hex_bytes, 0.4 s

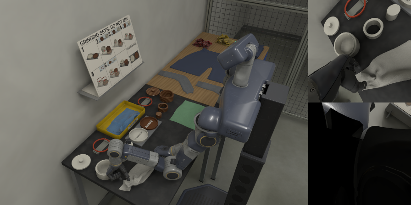R 13 1139 886, -31 95 -3, -84 -26 48, 0, tips 14 29 124, 18 43 123, 6 45 63, -10 43 56, -22 42 51. L -148 1129 779, 47 84 -27, 73 -54 -42, 28, tips 15 -17 124, 15 -76 125, 6 -44 74, -10 -40 66, -22 -39 60. Base. Camera 1170, 0 63 78, 100 -1 0

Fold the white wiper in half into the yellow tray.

800800800800800800FFF8008008008008008008008008008008008008008008007FE7DA847800800800B61800800800800800800800800800800800800800800800800800800
